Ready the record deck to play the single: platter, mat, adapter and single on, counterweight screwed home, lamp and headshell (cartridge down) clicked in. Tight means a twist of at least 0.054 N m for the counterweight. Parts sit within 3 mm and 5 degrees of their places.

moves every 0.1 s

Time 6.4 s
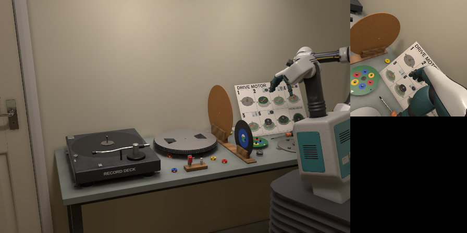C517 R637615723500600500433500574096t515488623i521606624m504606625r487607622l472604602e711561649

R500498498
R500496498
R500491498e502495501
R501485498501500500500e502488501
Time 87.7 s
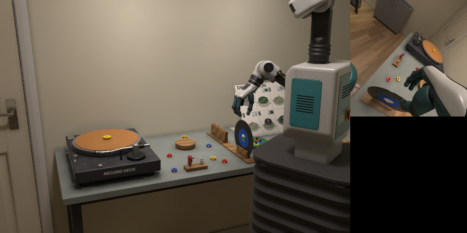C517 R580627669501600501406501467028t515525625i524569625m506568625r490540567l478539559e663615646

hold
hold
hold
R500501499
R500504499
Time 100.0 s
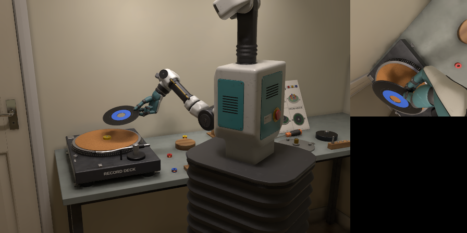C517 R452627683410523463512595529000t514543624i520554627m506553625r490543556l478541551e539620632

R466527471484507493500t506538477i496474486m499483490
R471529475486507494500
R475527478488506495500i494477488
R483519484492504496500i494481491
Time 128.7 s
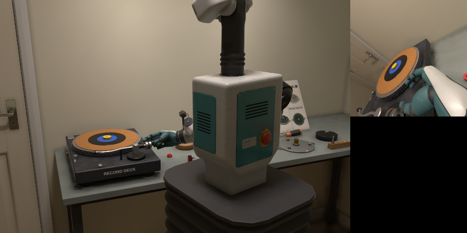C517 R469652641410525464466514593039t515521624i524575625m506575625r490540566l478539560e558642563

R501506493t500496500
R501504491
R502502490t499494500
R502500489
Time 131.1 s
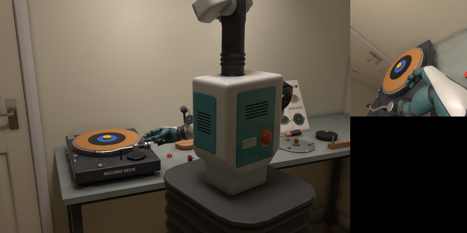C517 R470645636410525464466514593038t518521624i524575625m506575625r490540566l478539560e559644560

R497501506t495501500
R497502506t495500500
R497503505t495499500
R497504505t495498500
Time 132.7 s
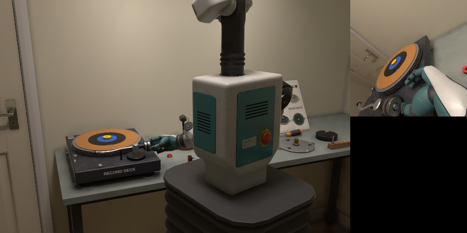C517 R470656637410526464467514593041t513518624i524575625m506575625r490540566l478539560e559644559

R502496491t504496500
R502495491
R502493491t505497500
R502493492t505499500
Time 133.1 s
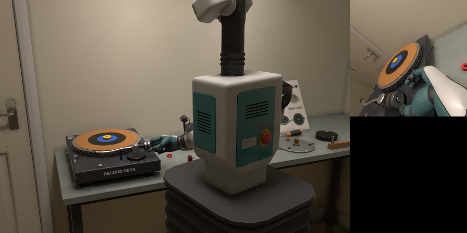C517 R471655634410525464466514593045t513515624i524575625m506575625r490540566l478539560e560646556

R502492494t506500500
R502492495t505502500
R502492494t503503500
R502495493t502504500
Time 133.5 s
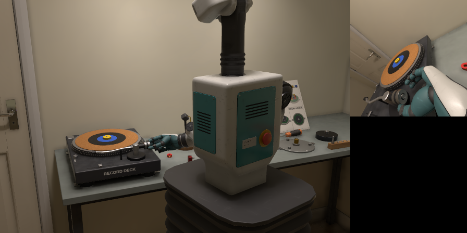C517 R472652631410525464467514593045t517514624i524575625m506575625r490540566l478539560e561647554

R501494493503500501500t501504500
R501493492505500502500t500503500
R500493494506500502500t498501500
R499495496506500502500
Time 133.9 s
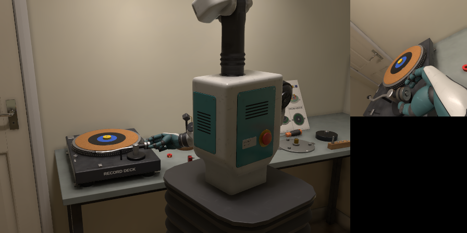C517 R472650629410526466467508594042t517518624i524575625m506575625r490540566l478539560e562648552

R499496498505500501500t498500500
hold
hold
hold
Rt500505500i500496501m500495500
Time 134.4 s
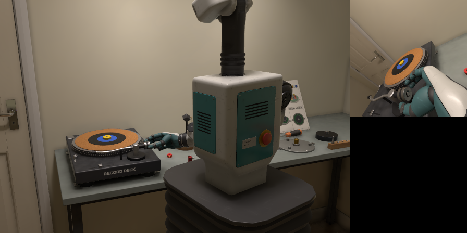C517 R472649629409526467466503594041t515518624i524575625m506575625r490540566l478539560e562648551

hold
Rt500505500i500496500m501495500
Rt500504500i500494500m501495500
Rt500504500i500494500m500495500
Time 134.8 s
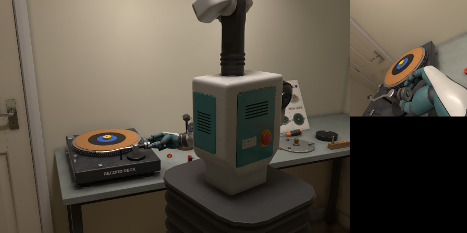C517 R472649629409526467466503594030t515524625i524569626m507568625r490540566l478539560e562648551

Rt500501500i500495500m500495500
Rt500499500i500494500m500494500
Rt500504499i500497499m500498499
Rt500510498i499496499m500497498r500500499l501501498
Rt501515496i499495498m499496497r500500497
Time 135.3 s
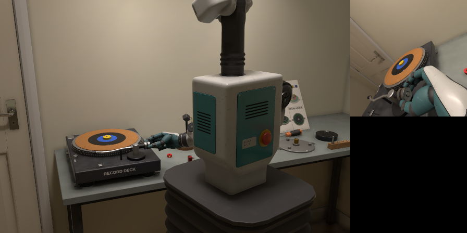C517 R472649629409526467466503594026t515524625i524565626m507565625r490540566l479539560e562648551

R500499498499500500500t501515496i499494498m500495498l501500497
R499499499497500499500t501514497i499493498m500494498r500500497l501500497
R499499499493500498500r500500497
R500498500489500496500r500500497l500500498
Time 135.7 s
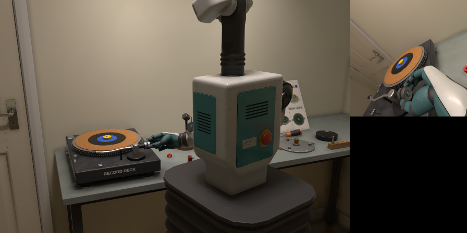C517 R472649629410526466467509594025t515526624i524566625m507566625r490540562l479539556e561648551

R499499500485500494500r500500497l500500498
R499499500483500493500
R500499500481500493500t503514497m499494498r500501497l500501498
R499499500481500493500
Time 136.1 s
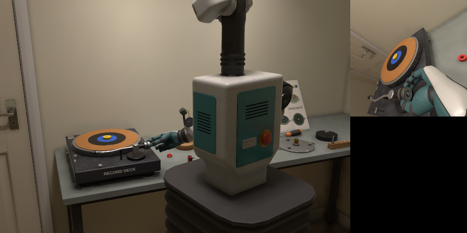C517 R472649629412524460469534589025t514525624i524565625m507566625r490540559l479540554e559646555

R499499500482500493500
R500499499482499493500t504514497r500501498l500501498
R500499499481499493500
R500499500481500493500
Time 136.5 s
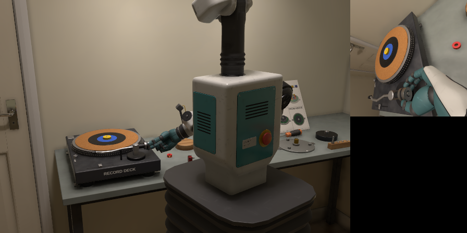C517 R472649629414521453473559576025t512525624i524565625m506566625r490541557l478541552e556643561

R500499500481500493500t507514497r499502499l500501499
R500498500481500493500
R500498500482500493500
R499499500483499494500
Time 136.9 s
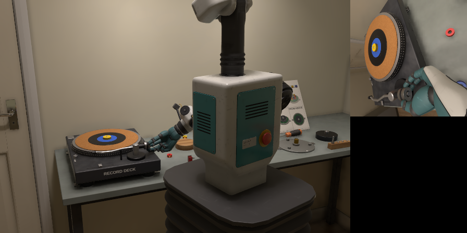C517 R472650629416515448480580557025t512525624i524565625m506566625r490543556l478542551e553639567

R500499499487499495500t508514497
R500498499491500496500
R500498499495500498500t510514497
R500499499497500499500
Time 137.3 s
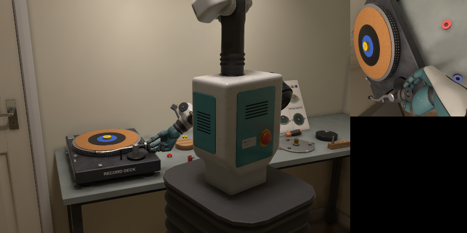C517 R472649629417512446484588545025t512525624i524565625m506566625r490543556l478542551e552637571

hold
R500499498
hold
Rt502507499i499497500m500497499
Rt499500500i500499500m500499500
Rt500498500i500502500m500502500
Rt500496500i500504500m500504500
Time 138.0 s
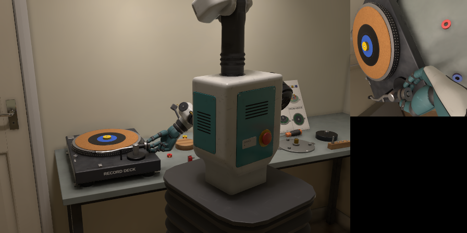C517 R472649629417512446484588544028t516524625i524567626m507567626r490543556l478542551e552636571

Rt500492499i500510499m500510499r500499502l500499501
Ri499510499m499511499r501496504l501497503
Rt499496500i499506500m499512499r500499505l500499504
Rt499500500m499511499r500499503l501498504
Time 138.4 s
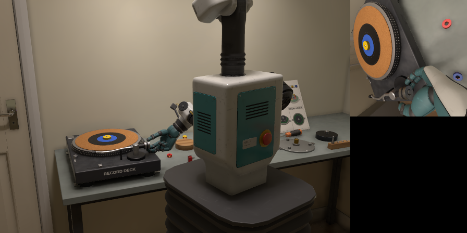C517 R471649629417512446484588545042t515517624i524576625m506572625r490541560l478540554e551636571

R502502501m499511500r500501505l501499506
R504503502t500501500i500499500
R507501503m499510501
R512497504m499510500r500500502
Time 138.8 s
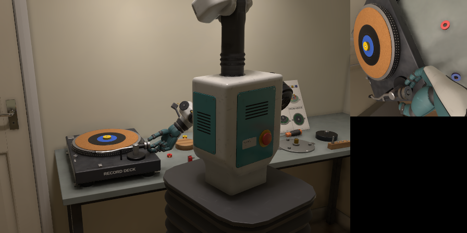C517 R473648629417513446485588545043t515518624i523575625m506577625r490541564l479539559e552636571

R514490505
R512482504m500504500
R509479502m501496501r500499501
R506483500m501493501
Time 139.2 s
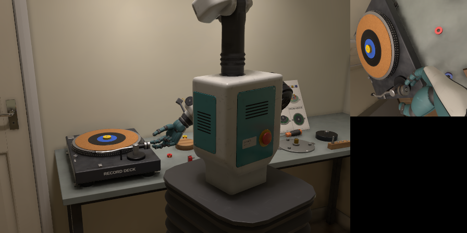C517 R478642632417512446485588544045t515518624i523575625m506581625r490541566l479539559e557636574

R503489500m500493500
Rm500496500
R500498499
hold
hold
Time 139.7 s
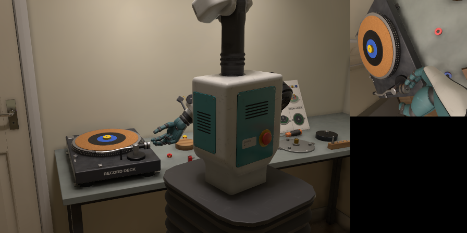C517 R479641632417512446484588544042t515518624i523575625m506576625r490540566l479539559e558635575

R502499499502499499500t500505500i500495500m500495500
R506500500505497497500
R511501501509495495500i500495500m500495500
R515502502512493493500t500504500i500495500m500495500
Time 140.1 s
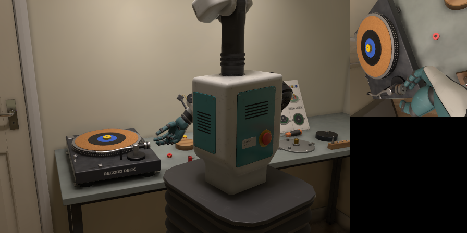C517 R482642632421521443486585551033t515522624i523570625m506570625r490540566l479539559e558635575

R518503502514492492500t500504500
R519503502515492491500t500503499i500498499m500498499
R520504501516491491500t500502500i500499500m500499500
R519504501516491491500t500504499i500498499m500498499
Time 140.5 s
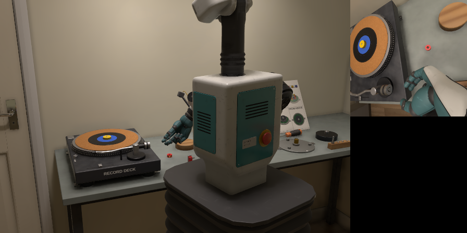C517 R491645634432544441489573567026t515526624i523567625m506567625r490540566l479539559e559635576

R519504501515491490500t500508499i500496500m500496499r500500497l500501498
R518504501515491490500t500499500i500501500m500501500r499500500l500500501
R519504501515491491500t500497501i500502501m500502501r500500501l500500501
R519504501515491491500
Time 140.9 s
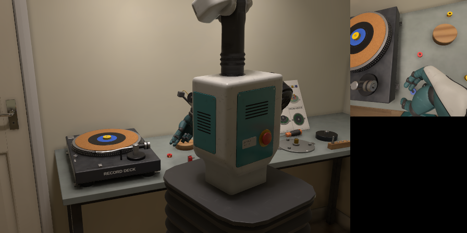C517 R500648635447565445489559580025t515527624i523567625m506567625r490540566l479539560e560636574

R519504501516491491500
R518504500516491491500
R519505500515492491500
R519505500515492490500
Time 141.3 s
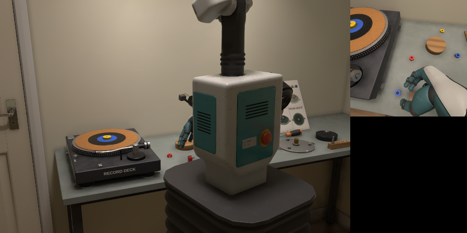C517 R509652636463582456485541590026t515526625i523567626m506568625r490540566l479539560e561639571

R519505500516491490500
R518505500515491491500
R519505500515491491500
R519505500516491491500
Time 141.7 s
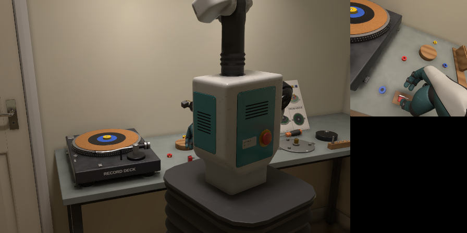C517 R517655637480594472477523595026t515526625i523567626m506568625r490540566l479539560e564642565

R519506499516491491500
R519506499515491491500
R518506499514492491500
R517505500513493491500
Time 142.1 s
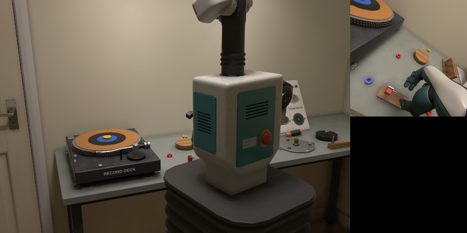C517 R526658638495600492467506594026t515526625i523567626m506568625r490540566l479539560e568646558

R512503499510495494500
R507502499507496496500
R503500499
hold
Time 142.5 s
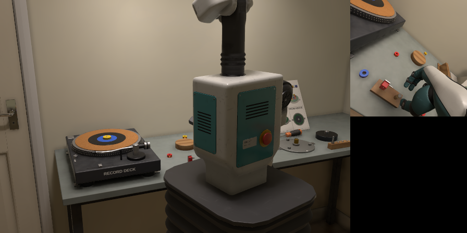C517 R529659639500600500463500593026t515526625i523567626m506568625r490540566l479539560e571648554

hold
R500499499
hold
R500501499
R499504499
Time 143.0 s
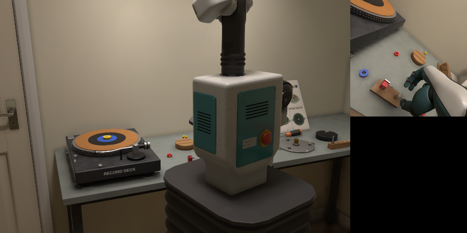C517 R529660639500600500463500593026t515526625i523567626m506568625r490540566l479539560e571648554

R499508499
R499511499
R500514499
R500515499
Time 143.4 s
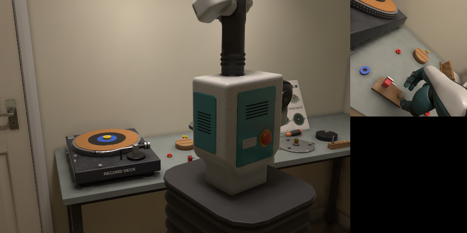C517 R529666639500600500463500593026t515526625i523567626m506568625r490540566l479539560e572648552

R500514499
R500511499
R499507499
R499503499
